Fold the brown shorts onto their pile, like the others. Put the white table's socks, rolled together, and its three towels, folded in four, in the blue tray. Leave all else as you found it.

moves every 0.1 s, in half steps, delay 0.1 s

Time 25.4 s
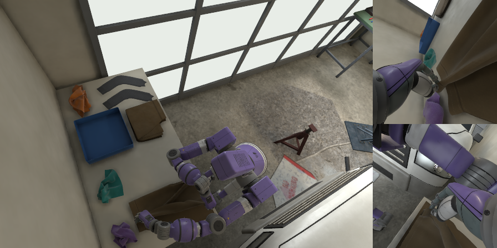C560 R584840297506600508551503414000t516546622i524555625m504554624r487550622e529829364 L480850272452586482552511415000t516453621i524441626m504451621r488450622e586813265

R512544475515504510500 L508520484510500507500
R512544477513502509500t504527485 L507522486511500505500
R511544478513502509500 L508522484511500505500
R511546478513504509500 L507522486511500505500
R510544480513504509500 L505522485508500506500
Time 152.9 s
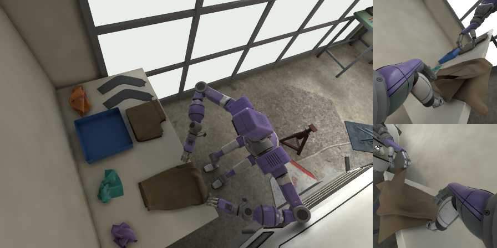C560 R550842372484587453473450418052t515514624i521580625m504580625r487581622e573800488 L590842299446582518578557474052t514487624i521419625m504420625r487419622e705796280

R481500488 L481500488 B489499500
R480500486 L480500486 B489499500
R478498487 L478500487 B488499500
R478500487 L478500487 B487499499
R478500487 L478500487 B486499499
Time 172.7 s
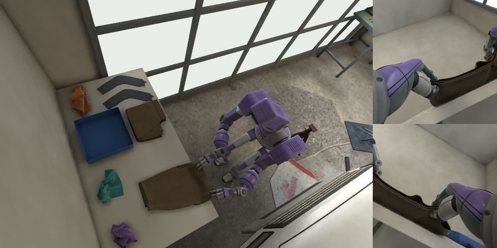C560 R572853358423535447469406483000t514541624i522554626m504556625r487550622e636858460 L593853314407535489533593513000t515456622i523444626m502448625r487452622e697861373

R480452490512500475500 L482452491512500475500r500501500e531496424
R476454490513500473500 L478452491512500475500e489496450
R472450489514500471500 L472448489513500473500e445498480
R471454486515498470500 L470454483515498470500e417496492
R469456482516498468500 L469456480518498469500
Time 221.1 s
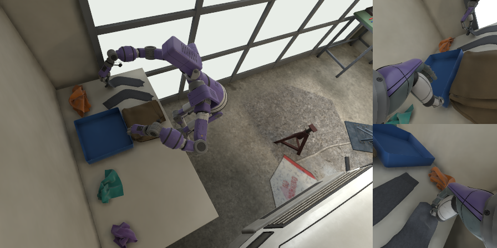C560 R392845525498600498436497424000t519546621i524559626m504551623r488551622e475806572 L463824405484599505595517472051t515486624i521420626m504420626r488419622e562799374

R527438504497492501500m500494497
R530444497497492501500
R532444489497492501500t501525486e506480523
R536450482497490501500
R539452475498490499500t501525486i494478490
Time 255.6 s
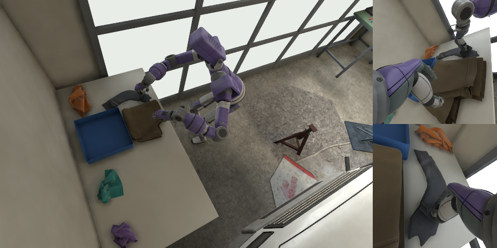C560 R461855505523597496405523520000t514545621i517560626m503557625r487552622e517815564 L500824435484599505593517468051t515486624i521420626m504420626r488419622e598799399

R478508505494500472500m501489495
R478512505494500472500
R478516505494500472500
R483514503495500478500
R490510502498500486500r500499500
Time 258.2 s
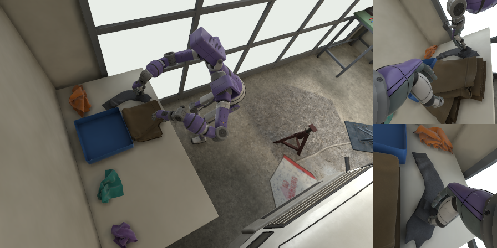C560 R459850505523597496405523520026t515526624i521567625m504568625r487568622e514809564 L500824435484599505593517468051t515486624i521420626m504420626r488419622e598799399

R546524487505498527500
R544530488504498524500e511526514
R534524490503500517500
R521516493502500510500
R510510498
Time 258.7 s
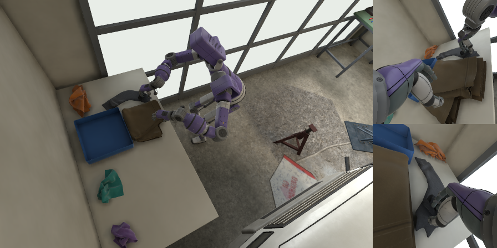C560 R469855502500600500402500520026t515526624i521567625m504568625r487568622e517816569 L500824435484599505593517468051t515486624i521420626m504420626r488419622e598799399

R502504501502500501500
R500500500
hold
R500500500t500501500r500499500
R505500503
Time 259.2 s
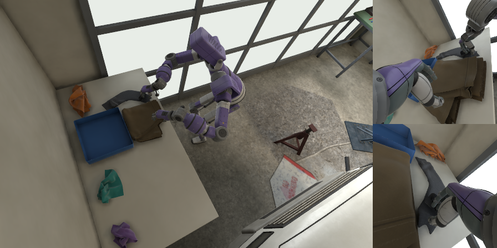C560 R471857502498600501402498520026t515526624i521567625m504568625r487568622e518817569 L500824435484599505593517468051t515486624i521420626m504420626r488419622e598799399

R509502504r500497500
R513504506t501509498i500496499m500498499r500495500
R514508507t500503500i500497500m500497500r500498500
R513512504t501508498i500497499r500497500
R510514503t500497501i500501501m500500501r500501500
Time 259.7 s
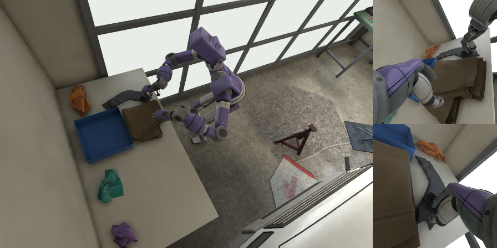C560 R473858503498600501402498520018t515532624i521564625m504565625r487564622e519819571 L500824435484599505593517468051t515486624i521420626m504420626r488419622e598799399

R504512502t500502500i500499500m500499500r500498500
R500508500t501511497i500493499m500496499r500497500
Rt499498500i500499500m500499500r500501500
R500502500t499494501
Ri500504501
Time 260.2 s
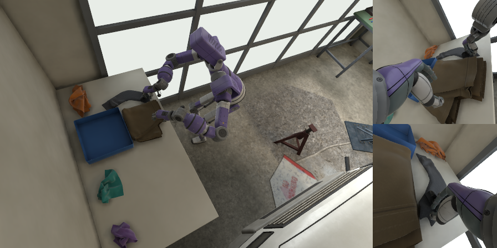C560 R474860504498600501402498520008t516538622i521560624m504563625r487562622e519820571 L500824435484599505593517468051t515486624i521420626m504420626r488419622e598799399

hold
hold
R500502500
R500506500
R500508500
R500508500
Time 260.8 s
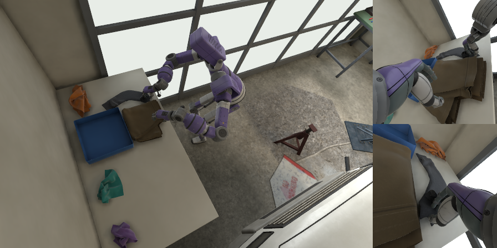C560 R474860504498600501402498520019t515530624i521564625m504564625r487564622e519820571 L500824435484599505593517468051t515486624i521420626m504420626r488419622e598799399

R500508500
R500508500
R500508500
R500510500498500499500r500499500
Rt501504500i500498500m500499500r500495500
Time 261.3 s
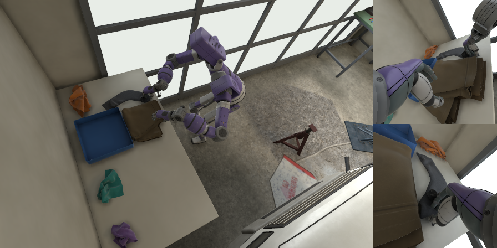C560 R474862504498600501402498520018t515530624i521564625m504563625r487564622e520820571 L500824435484599505593517468051t515486624i521420626m504420626r488419622e598799399

R502508501t501512497i500494498m500497499r500495500
Rt502519494i500490497m500495498
Rr500497500
Rt502514494i499492497m500496499
hold
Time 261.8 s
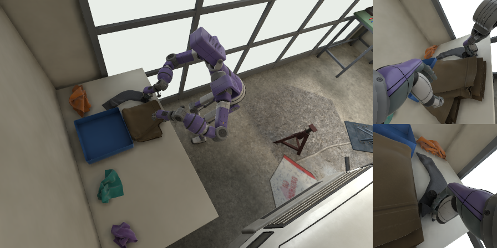C560 R474862504498600500402498521000t516543621i521557623m504559623r487558622e520821572 L500824435484599505593517468051t515486624i521420626m504420626r488419622e598799399

R500508500t503520490i499487495m500494498
Ri500486495m500494498r500499500
Rt503518491i500487495
Rt502517493i499487496m500495499r500498500
Rt503519491i499486495m501494499
hold
R502508501t504522488i499483493m501493497r500498500
Rt503521489m500493497
Rt504521489i498483493m500492497
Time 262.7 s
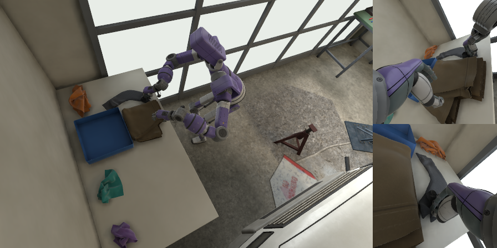C560 R474862504498600500402498521000t514548620i521556624m505556624r487554622e520821572 L500824435484599505593517468051t515486624i521420626m504420626r488419622e598799399

Rt505521488i499482492r500499500
Rt505522488m500491496r500499500
Rr500499500
Rt505522488i498482492r500499500
Rm501491496r500499500
Rt505523487r500499500
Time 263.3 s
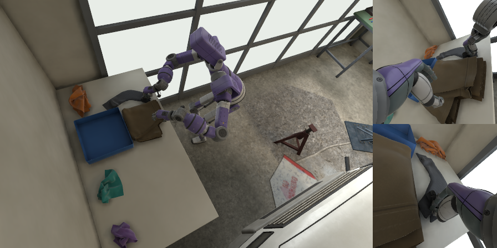C560 R474862504498600500402498521000t514548620i523553624m503555624r487552622e520821572 L500824435484599505593517468051t515486624i521420626m504420626r488419622e598799399

Rt504514492i496492496r500499500
Rr500499500
Ri497492496m501495498
Ri498490495
hold
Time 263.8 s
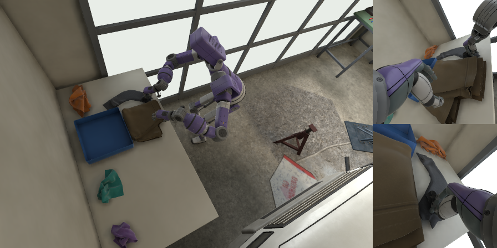C560 R474862504498600500402498521000t515559615i523546621m504551622r488550622e520821572 L500824435484599505593517468051t515486624i521420626m504420626r488419622e598799399

R501500498i497491496
R500496500499500497500
R497490501500500496500i500491496m501494498
R495484502498500495500
R496480500498500495500r500499500
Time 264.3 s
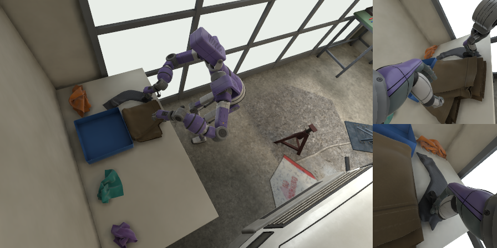C560 R474861504500600500402500520000t514559615i521545621m503550623r488550622e519820571 L500824435484599505593517468051t515486624i521420626m504420626r488419622e598799399

R497478501499500493500t505512493i498490495
R497480501501500494500m501494497
R496486500500500496500
R498492499
Rt506512493
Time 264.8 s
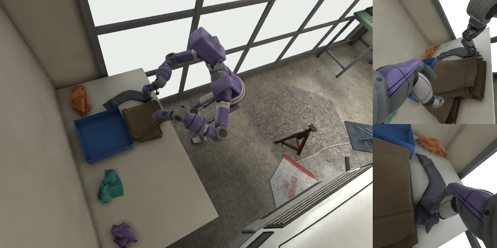C560 R473857504505600499402505521000t513560616i520546622m503550623r488549622e518818571 L500824435484599505593517468051t515486624i521420626m504420626r488419622e598799399

Rr500502500
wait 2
R502500501t505507497i500492497m502495498
R504500502t503499501i501497498m501498499 B502501500
R508500506t502491505i501502499m501500500 B504502500
R512500508t500483508i501506500m500502501 B507502500
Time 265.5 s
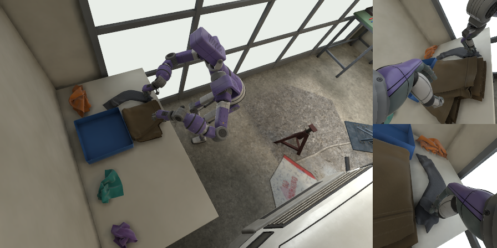C560 R473856504505600499402505520000t514560616i522547622m504550624r488551622e518818571 L500824435484599505593517468051t515486624i521420626m504420626r488419622e597799398

R515502510t499483508i501506502m500502502 B509503500
R517502511 B511504500
R521500512i501504503 B512504500
R524500514t498484506 B513505500
R525502517i502504502 B514505500
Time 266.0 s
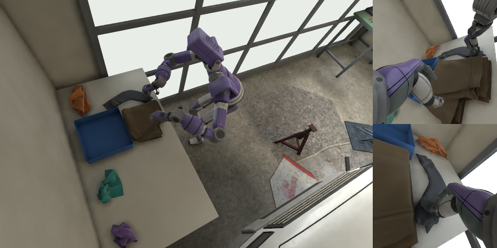C560 R473856504505600499402505520000t514559618i523549622m503551625r488551622e515819572 L496824432484599505593517468051t515486624i521420626m504420626r488419622e593799396

R525500517t497484505i502503502m499501501 B515505500
R526500515 B515505500
R525500517t496485505i502503502 B515506500
R528500516 B515506500
R524500514t496487504 B514505500
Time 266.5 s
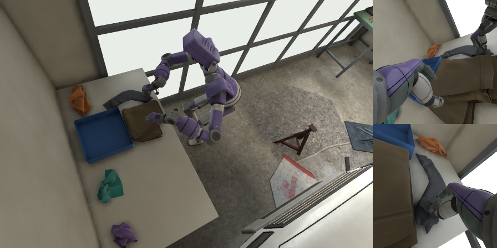C560 R473856504505600499402505521000t514556618i524549624m503549625r488551622e510822572 L489824428484599505593517468051t515486624i521420626m504420626r488419622e586799392

R521502512m500503501 B512504500
R519500512e501498512 B510503500
R516500508i501503501 B508503500
R510500507 B506502500
R509500504t497489504i500502501r500498500 B504502500
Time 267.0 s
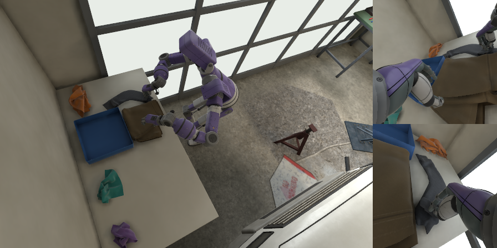C560 R473856504505600499402505520000t514554618i525550625m503549625r488551622e505823573 L483824425484599505593517468051t515486624i521420626m504420626r488419622e580799388

Rt499499501i499496499m500500499r500496500
Rt501511494i497489494m501496497
R500500500t502518490i497485492m501494496
Rt502517491i495489494
Rt503514492i499490495r500504500
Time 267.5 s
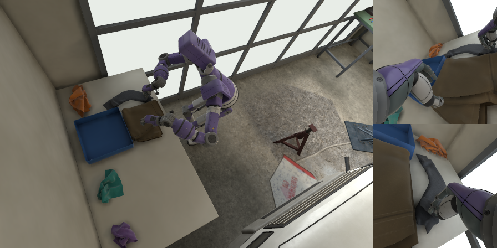C560 R473856504505600499402505520000t514558616i522545622m503548624r488547622e504823573 L482824424484599505593517468051t515486624i521420626m504420626r488419622e580799388

Rt504507497i503493496m502495498
Rt503500501i505498498m502497499r500503500
Rt501492505i504503500m502500500
Rt498484508i500509503m500502501
Rm500502501
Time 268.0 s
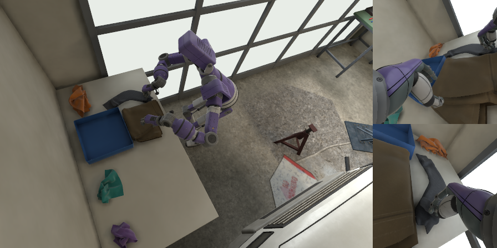C560 R473856504505600499402505520000t515558617i524545621m503549625r488551621e504823573 L482824424484599505593517468051t515486624i521420626m504420626r488419622e580799388

Rt497485506i501505502
R497500501i502503501
R494498499t497482506i502506502m499504501r500503500
R489496499501500503500t496477506i502509502m499507501r500507500
R487494500t496474505i502513502m499509501r500509500
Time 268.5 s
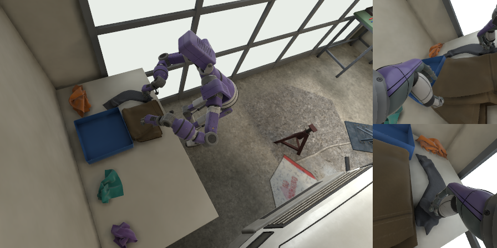C560 R472856504505600499402505521000t514556620i524551623m503551625r488553621e504822573 L482824424484599505593517468051t515486624i521420626m504420626r488419622e580799388

R484494501501500503500t497480504i501508502m501507501r500505500
R484494501t500487501i500507501m501508500r500505500
R484494501500500504500t502496500i498503500m501504499
R484494501t502493500i498507500m500508499r500508500
R483494503t502497500i499503500m500503500r500504500
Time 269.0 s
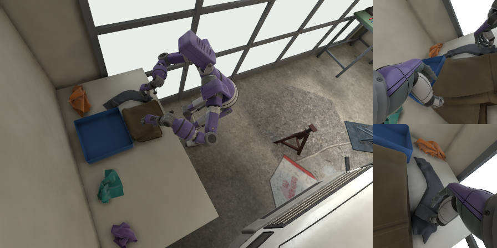C560 R468855504502600500402502521018t512530624i525563625m503562625r488562621e503821572 L482824424484599505593517468051t515486624i521420626m504420626r488419622e580799388

R484492501501500503500t501493500i498507500m500507500r500508500
R484494501t501496500i498504500m501504500r500504500
R489496499t501495500i498505500m501505500r500505500
R494498499499500502500
Rm500502500
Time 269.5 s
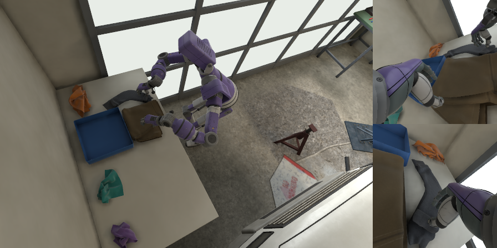C560 R464853504500600500402500521034t514522624i522572625m504571625r487572621e503820572 L482824424484599505593517468051t515486624i521420626m504420626r488419622e580799388

Ri499500500
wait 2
R507502499
R515506496
R521512493
R521518493
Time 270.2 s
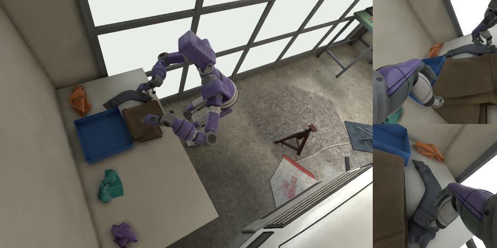C560 R465854504500600500402500521036t514521624i521572625m504572625r487572621e503821572 L482824424484599505593517468051t515486624i521420626m504420626r488419622e580799388

R515524496
R507528499
R503524499
R500516500
hold
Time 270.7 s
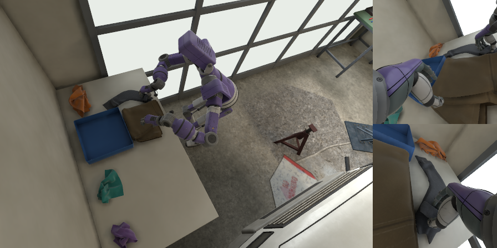C560 R469859503500600500402500521036t514521624i521572625m504572625r487572621e505824572 L482824424484599505593517468051t515486624i521420626m504420626r488419622e580799388

hold
hold
R500502500t501503500i500499500m500498500r500498500
Rt501504500m500499500r500495500
Rt501512498i500495499m500497499r500495500
Rt501518495i500490498m500494498r500496500
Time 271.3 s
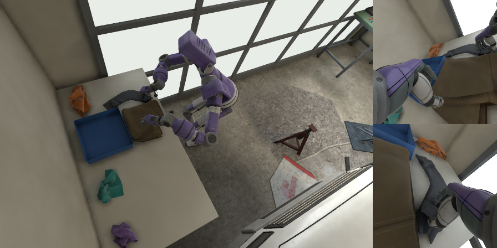C560 R469861503500600500402500521031t515525624i521571625m504571625r487569621e505824572 L482824424484599505593517468051t515486624i521420626m504420626r488419622e580799388

Rt501517495i500490498m500494498r500497500
Rt501512496i500493498m500495499r500497500
R497500501i500495500m500496500r500497500
Ri500496500m500497500r500497500
Rt501504499i500495499m500497500r500497500
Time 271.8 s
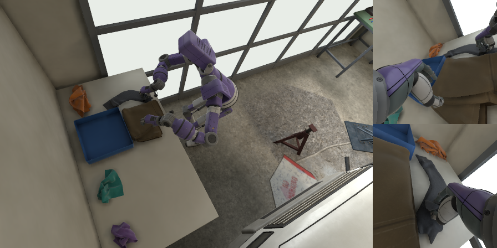C560 R469861503500600500402500521004t516543619i521561623m504563623r488564621e505824572 L482824424484599505593517468051t515486624i521420626m504420626r488419622e580799388

Rt501505499i500495499m500496500r500497500
Rt501506499r500497500
Rt501507498i499494498m500496499
R498500499t501508498i499493498m500496499r500497500
Rt501509497e496492503
Ri500492498m500496499
R499500502t501509497r500498500
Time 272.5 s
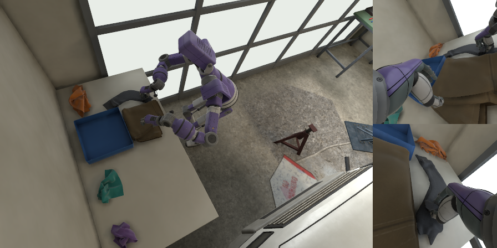C560 R468861503500600500402500521002t516543621i520560624m504560624r488558621e505824572 L482824424484599505593517468051t515486624i521420626m504420626r488419622e580799388

Ri500491497m500495498
Rt501510496
R498500499i500490497
hold
hold
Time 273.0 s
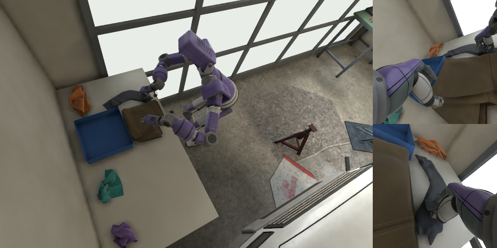C560 R468861503500600500402500521002t516543622i522560625m504559624r487555622e505823572 L482824424484599505593517468051t515486624i521420626m504420626r488419622e580798388

Rt501511496r500499500
hold
Rm501495499
R500494500499498497500
R497484501i499489496m501494498r500499500
R495474502497500492500t501512495
R491472500496500485500
R486474502495500478500
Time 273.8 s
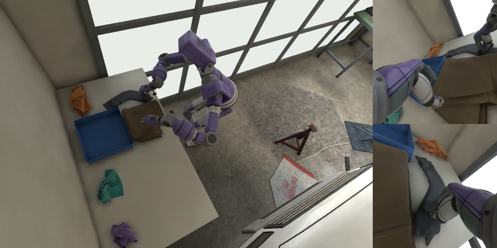C560 R467856503506600498402506520002t517543622i521560625m505559625r488555622e504821572 L482824424484599505593517468051t515486624i521420626m504420626r488419622e580798388

R480480504496500476500
R475484505495500473500
R473490505495500473500
R471494506493500474500
R471496506493500474500
